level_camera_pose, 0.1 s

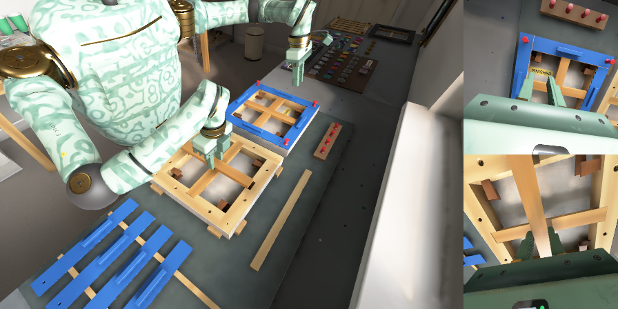R -45 478 387, 0 100 0, 58 0 81, 29. L 246 398 702, 18 98 -12, -57 0 -82, 26. Base. Camera 562, 1 76 65, 100 -1 0
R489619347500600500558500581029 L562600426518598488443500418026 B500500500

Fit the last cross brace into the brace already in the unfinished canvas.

R490621349501600500558500581000 L561600426
